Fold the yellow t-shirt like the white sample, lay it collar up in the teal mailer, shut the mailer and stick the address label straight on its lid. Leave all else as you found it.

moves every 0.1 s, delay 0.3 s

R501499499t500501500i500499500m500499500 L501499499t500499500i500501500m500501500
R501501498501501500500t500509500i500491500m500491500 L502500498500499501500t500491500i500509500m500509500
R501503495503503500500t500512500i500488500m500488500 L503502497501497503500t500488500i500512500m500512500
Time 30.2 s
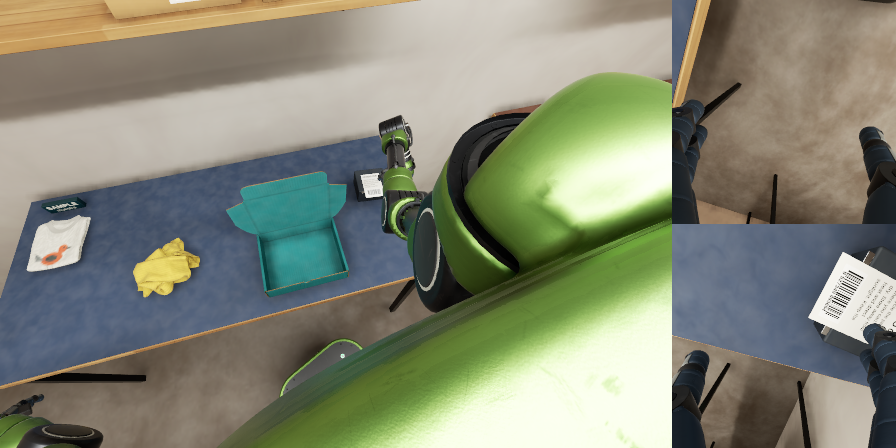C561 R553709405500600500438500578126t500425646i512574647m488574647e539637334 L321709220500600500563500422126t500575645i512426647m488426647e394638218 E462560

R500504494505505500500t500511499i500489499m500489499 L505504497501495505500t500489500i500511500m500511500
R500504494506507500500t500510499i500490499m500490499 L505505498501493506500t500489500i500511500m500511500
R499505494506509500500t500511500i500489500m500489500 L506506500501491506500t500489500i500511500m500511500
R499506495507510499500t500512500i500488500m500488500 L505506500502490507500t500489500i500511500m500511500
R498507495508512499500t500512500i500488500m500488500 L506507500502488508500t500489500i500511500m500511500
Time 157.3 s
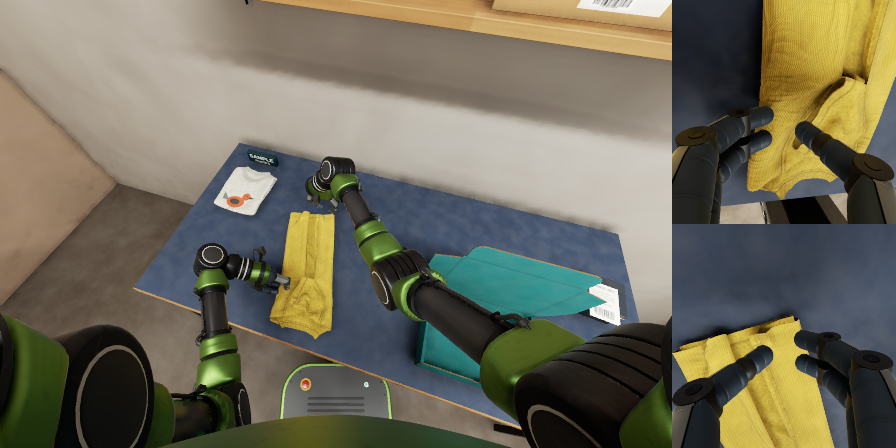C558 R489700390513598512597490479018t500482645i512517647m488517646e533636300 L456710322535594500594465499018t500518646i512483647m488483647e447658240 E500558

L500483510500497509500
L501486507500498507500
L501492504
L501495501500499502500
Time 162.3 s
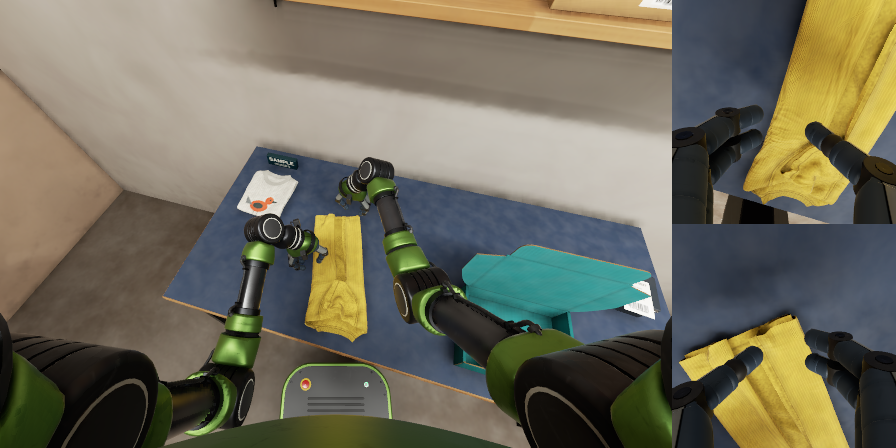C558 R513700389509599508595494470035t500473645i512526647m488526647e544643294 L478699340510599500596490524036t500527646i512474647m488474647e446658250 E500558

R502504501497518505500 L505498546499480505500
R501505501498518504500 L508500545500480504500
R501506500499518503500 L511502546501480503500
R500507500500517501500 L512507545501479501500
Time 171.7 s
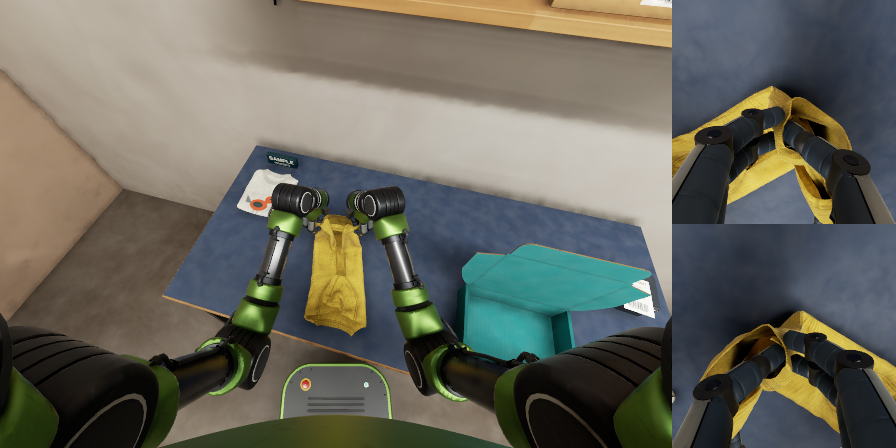C559 R515686361500600506561505421000t500493646i512508648m488510647e550655262 L484686363500600507559495581000t500504646i512492648m488491645e452655263 E500558

B457497500
B471498500
B487500500
hold
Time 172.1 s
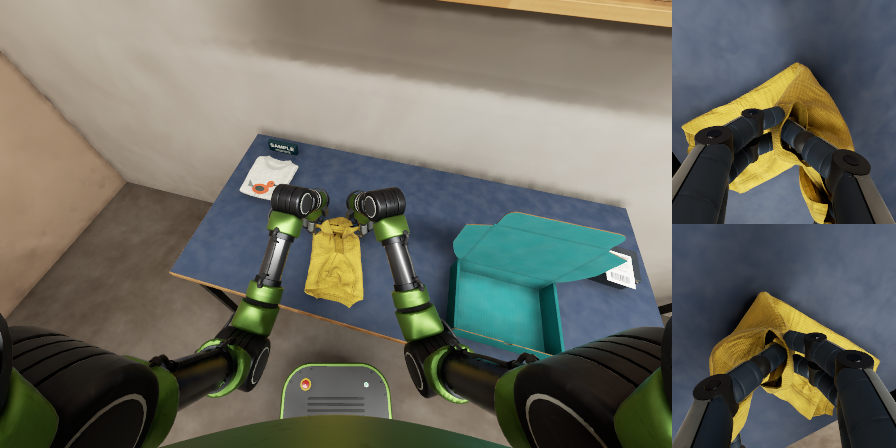C558 R515685363500600508561506421000t500493646i512508648m488510647e550656265 L484685365500600508559494580000t500504646i512492648m488491645e452655266 E500558

hold
hold
hold
hold
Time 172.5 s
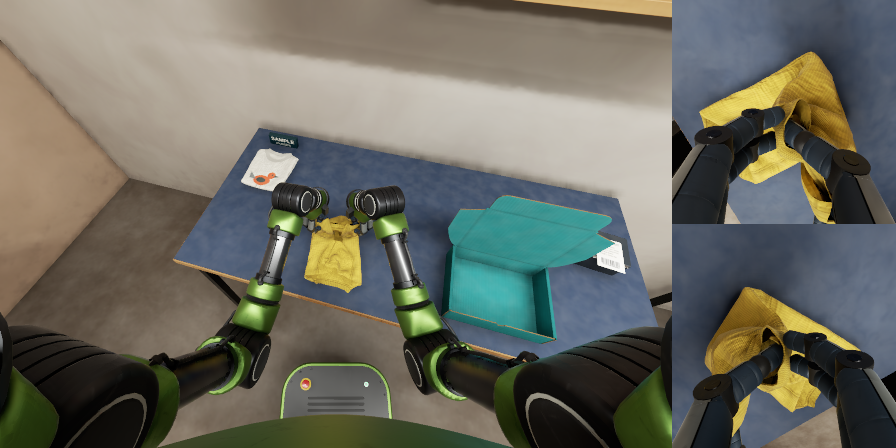C558 R515686363500600507561506421000t500493646i512508648m488510647e549656267 L484686365500600507559494580000t500504646i512492648m488491645e451655267 E500558

hold
hold
hold
hold
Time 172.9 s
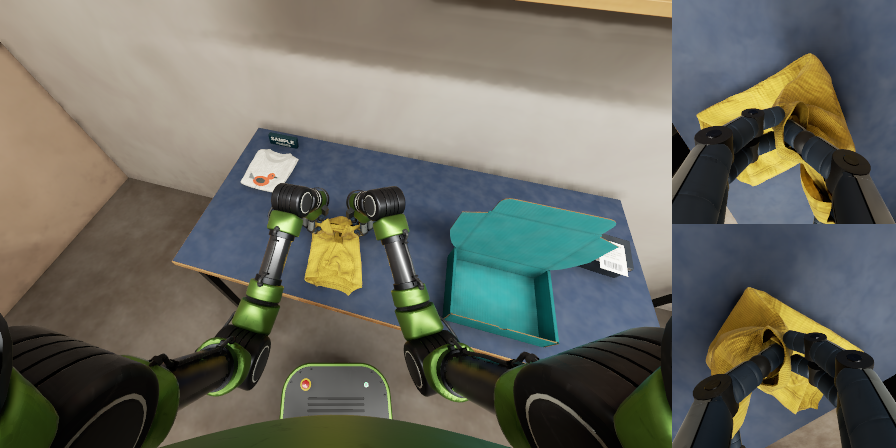C558 R515686362500600507561506421000t500493646i512508648m488510647e550656264 L484686364500600507559494580000t500504646i512492648m488491645e451655265 E500558

hold
hold
R499501494501500500500 L499501494501500500500
R498505490502499500500 L498505491502501500500
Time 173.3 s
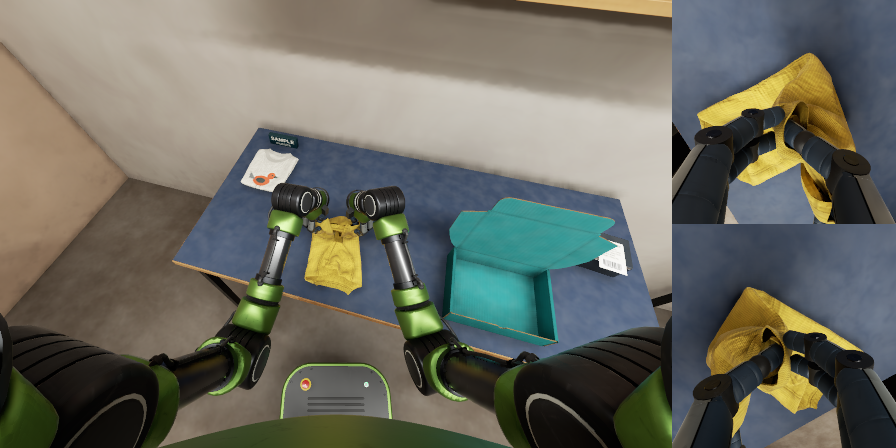C558 R515686362500600507561505421000t500493646i512508648m488510647e549656265 L484686364500600507559494580000t500504646i512492648m488491645e451655265 E500558

R497509485504499500500 L497509486504501500500
R497511481506498500500 L496512482506501500500
R497514477506498499500 L495514478506501500500
R497515475507498499500 L495515477507502501500
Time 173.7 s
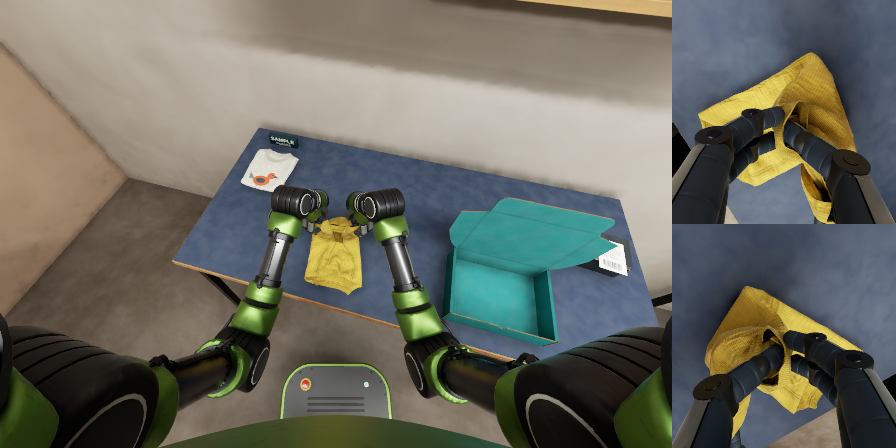C558 R515687361500600508561506421000t500493646i512508648m488510647e550656263 L483687363500600508559494580000t500504646i512492648m488491645e451655264 E500558

R497517475507498500500 L496516477507502501500
R497517475507498500500 L496517477507502501500
R498518476507497500500 L496518477507502500500
R498518476508497499500 L496518478508502500500
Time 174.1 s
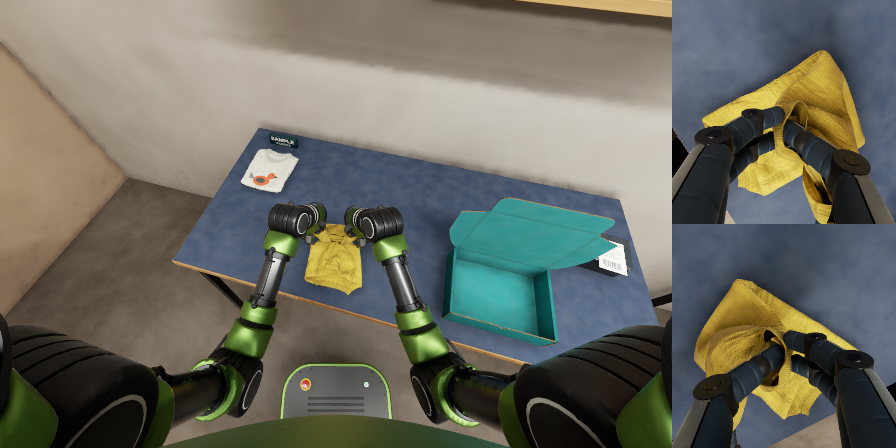C558 R514691354500599515563511423000t500493646i512508648m488510647e553658253 L482691357500599515561488579000t500504646i512492648m488491645e448657253 E500558

R499518476508498499500 L497518478508502500500
R498519476509498499500 L498519478509502501500
R499519477509498500500 L498520478509502501500
R500520477509498500500 L499520478509502501500
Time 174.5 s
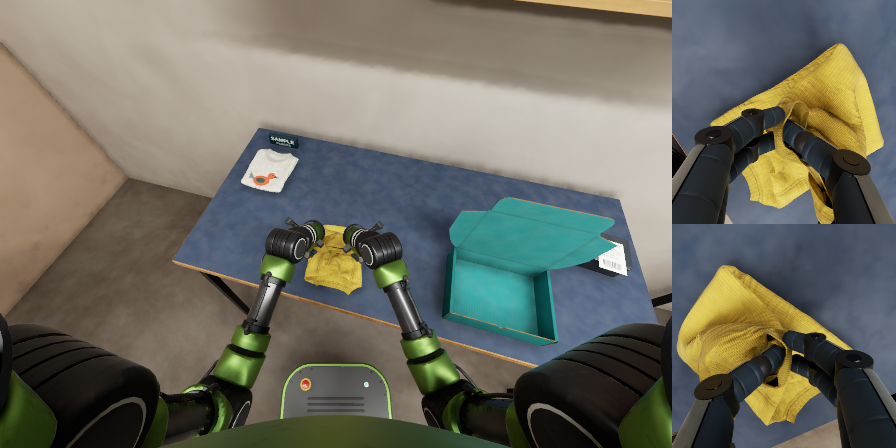C558 R513698346500597524566518427000t500494646i512507648m488510647e557658241 L481698349500597524563482576000t500504646i512492648m488491645e444658241 E500558

R501520478509498500500 L500519479509502501500
R500519480509498499500 L501519481509502501500
R501515483508498499500 L501516484508502500500
R500511487506498500500 L500512487506502500500
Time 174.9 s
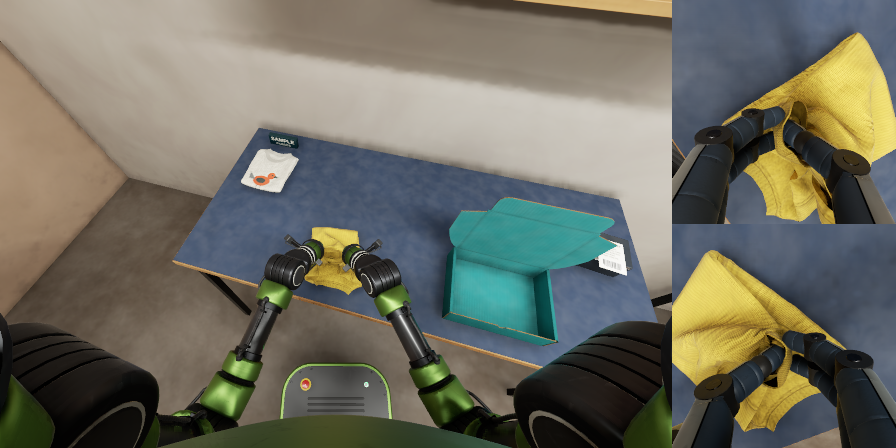C558 R513705338499594535568526431000t500494646i512507648m488510647e565656228 L480706341499594535565474571000t500504646i512492648m488491645e439656227 E500558

R501507492503499500500 L500507492
hold
R500501499
hold
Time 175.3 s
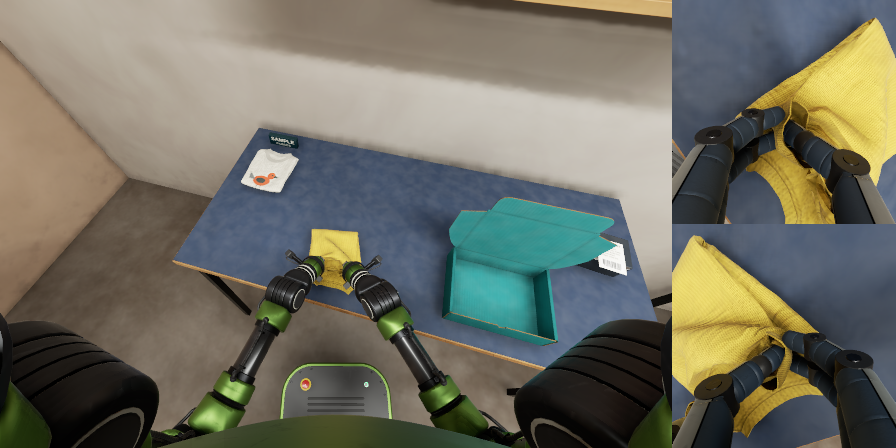C558 R513710333499590543569531435000t500494646i512507648m488510647e568655223 L481710337499590543567468567000t500504646i512492648m488491645e436655222 E500558

hold
hold
hold
L500499500
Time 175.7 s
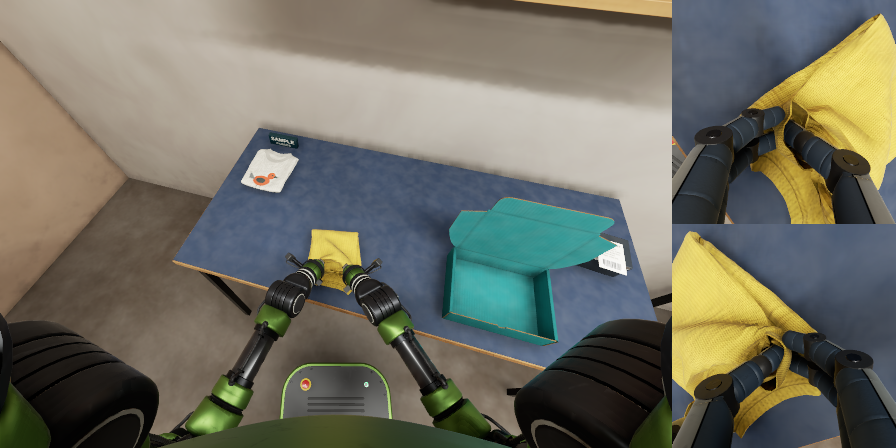C558 R513711332499590544569532436000t500494646i512507647m488510647e569654222 L481712336499590544567468567000t500504646i512492648m488491645e436655221 E500558

L500500501
hold
L500500500
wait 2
R501501496499500500500 L499501496499500500500
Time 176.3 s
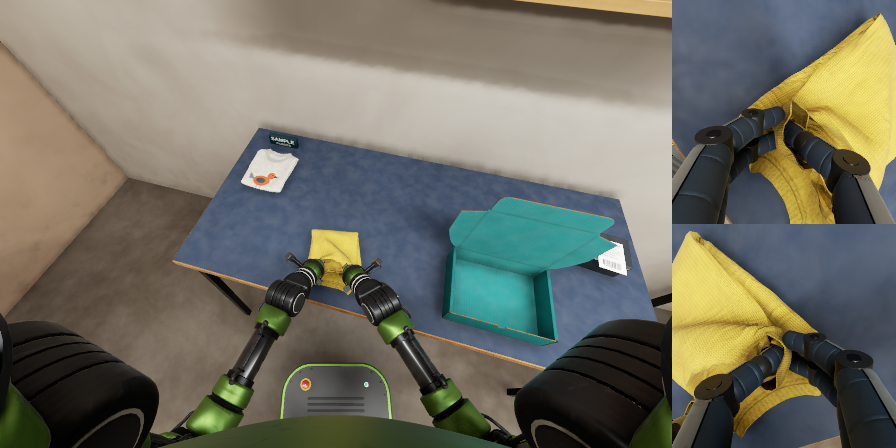C558 R513711332499590544569532436000t500494646i512507647m488510647e569654223 L481712336499590544567468567000t500504646i512492648m488491645e436655221 E500558

R502502492498500500500 L499502493498500500500
R502503490498500500500 L498503490
R502503490498500500500t500517491i500485493 L498503490498500500500t500483491m500508497
R501503493t500511494i500490495m500491496 L498503492t500490494i500510495m500505498
Rt500498498i500501498m500500499 Lt500503498i500500498m500498500
Rt500490499i500508499m500506499 Lt500512500i500493499m500494502
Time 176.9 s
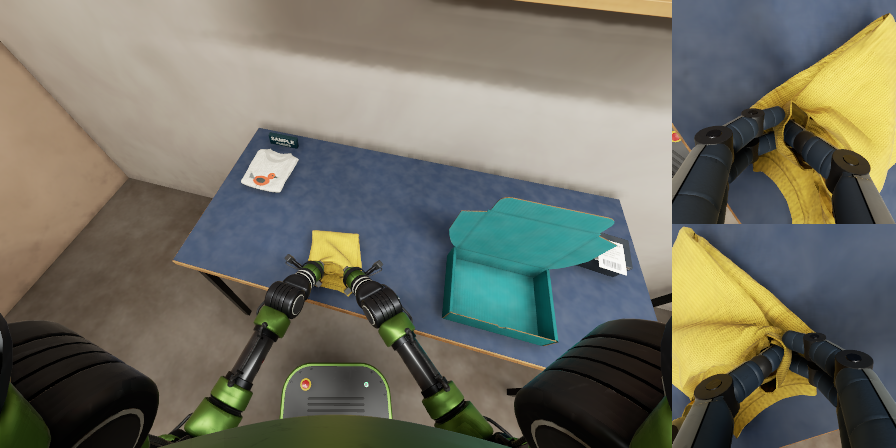C558 R514712330499591542569531435000t500494646i512507647m488510647e569654222 L480712334499591542567469567000t500504646i512492648m488491645e435655220 E500558

R500500499t500489500i500509500m500507500 Lt500513500i500491499m500493501
Rt500490501i500508501 Lt500512500i500491500m500494501
R500499499t500496500i500504500 Lt500505500i500496500m500498500
Rt500499500i500501500 Lt500501500
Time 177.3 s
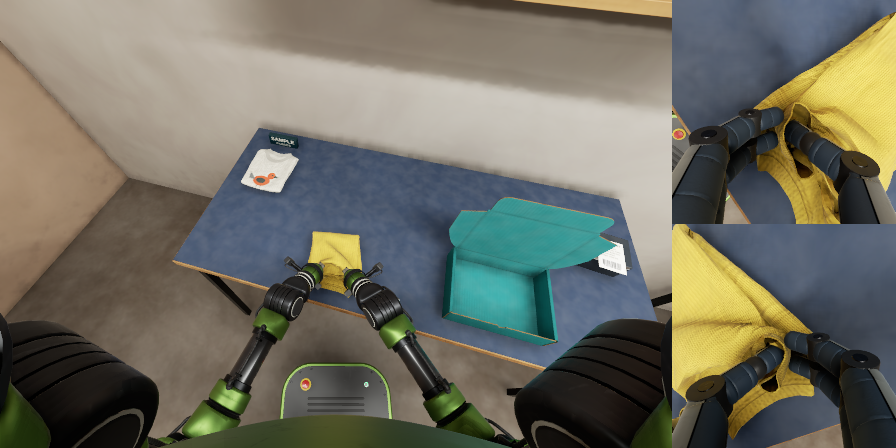C558 R514713329499591541570530435006t500488645i512511646m488512646e570654221 L480713333499591541567470568005t500511645i512489646m488487646e435654219 E500558

hold
Lt500494498i500505499m500504499
Lt500490496i500509497m500508497
Lt500489496i500509497m500509497
R500500499499500500500 L500499499499500500500t500495499i500504499m500505499
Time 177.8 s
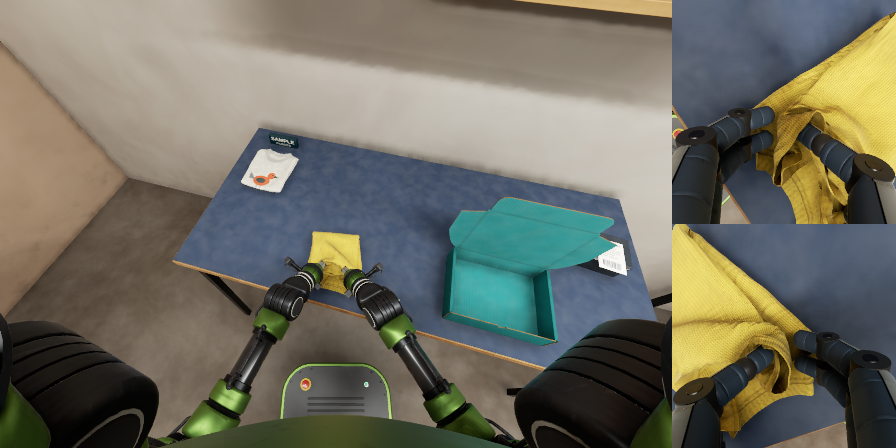C558 R514713328499591541570530435016t500482645i512516647m488516646e570654221 L480713333499591541567470568016t500517645i512484646m488484646e435654219 E500558

R500500495498500500500 L500500496498500500500t500501501i500500501m500501501
R500500491497500500500 L500500491497499500500t500503502m500499501
R500501485495500500500 L500501486495500500500t500503502i500499501m500499501
R500500483492500500500 L500500482492500500500i500499501m500499501
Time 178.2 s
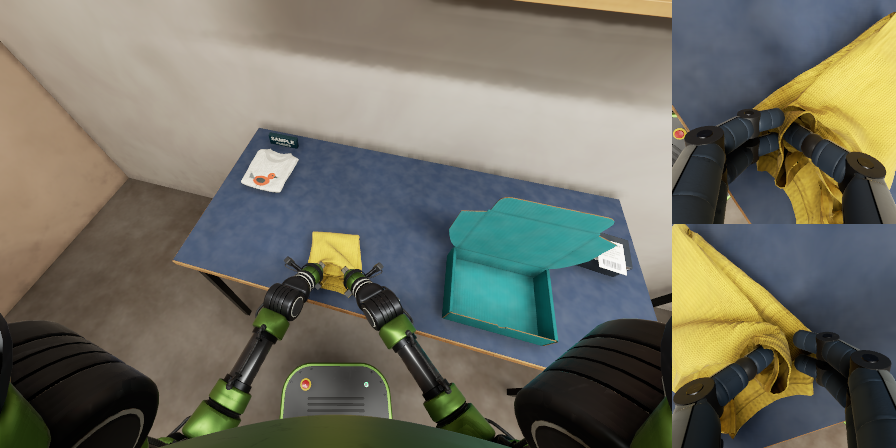C558 R514713328499591541570530435016t500482645i512516647m488516646e570654221 L480713333499591541567470568000t500508642i512492644m488492644e435654219 E500558

R500499484488501500500 L500498483488499500500t500502501i500499501
R500495488486502500500 L500495484485498500500m500499501
R500490493485502500500 L500489490485498500500
R500483496486502501500 L500484494487498499500t500505501i500495500m500494500
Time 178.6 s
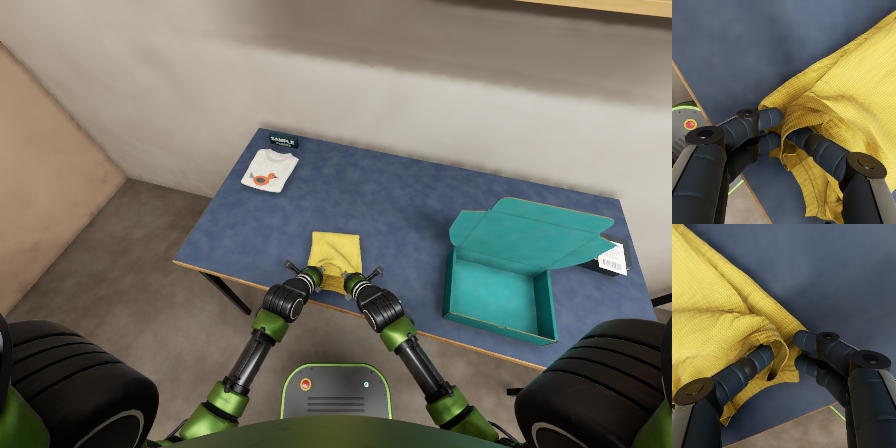C558 R514713323499594534570525433016t500482645i512516647m488516646e571653220 L480713328499594534567475570004t500511644i512490646m488490646e434654218 E500558

R500480499488502501500 L500480497489498499500t500505501
R500479500490503501500 L500480498490497499500
R500482500492502500500 L500481499492498500500m500498501
R500485500494502500500 L500485500494498500500
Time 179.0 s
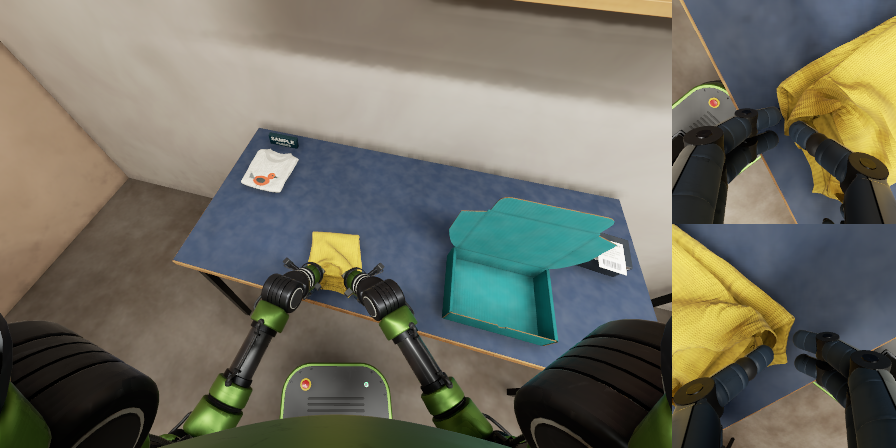C558 R514709320500599517568513428016t500482645i512516647m488516646e569654222 L480710324500598517565487575010t500514645i512487646m488487646e436655221 E500558

R500490499 L500490500496499500500
hold
hold
hold
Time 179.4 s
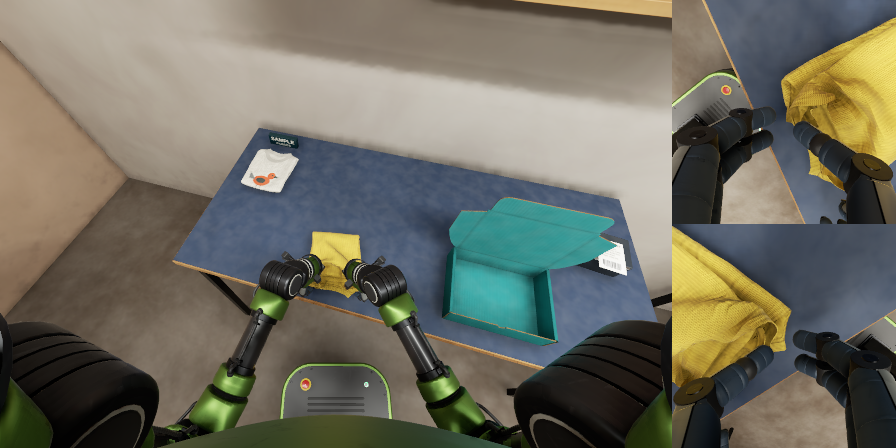C558 R514704320500600508566506425016t500482645i512516647m488516646e565656226 L480704323500600508563493578015t500517645i512485646m488484647e438656224 E500558

hold
hold
R500501500
R499501500
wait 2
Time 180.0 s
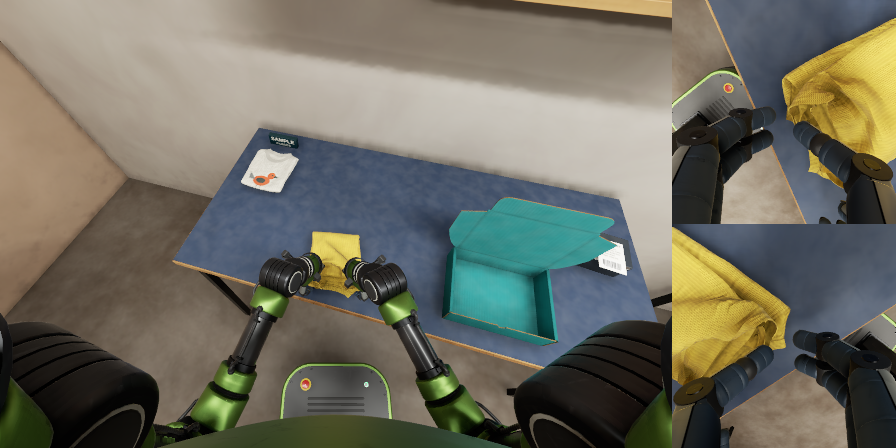C558 R514703320500600507565506425016t500482645i512516647m488516646e565656227 L480703323500600507563495578015t500517645i512485646m488484647e438656225 E500558

hold
Rt500496500i500505500m500505500 Lt500505500i500495500m500496499
Rt500487500i500513500m500513500 Lt500513500i500487500m500488499
Rt500481500i500519500m500519500 Lt500518500i500481501m500482500
hold
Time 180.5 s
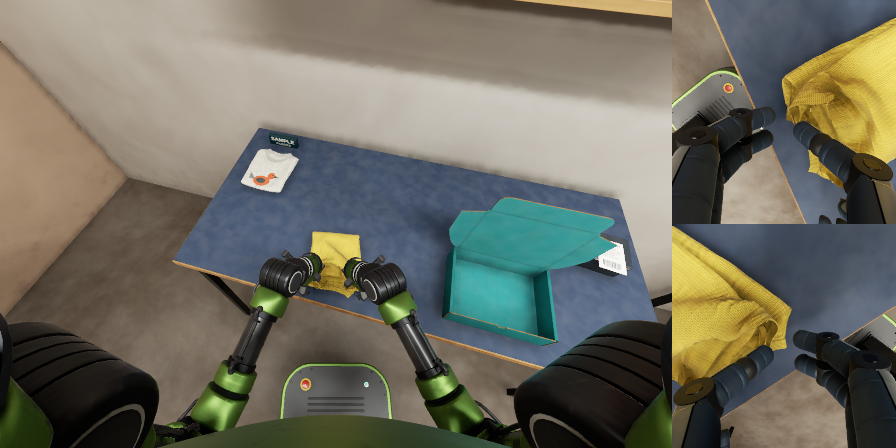C558 R514703320500600507565506425017t500482645i512516647m488516646e565656227 L480703323500600507563495578015t500517645i512484646m488484647e438656225 E500558

Rt500492500
hold
hold
Lm500499500
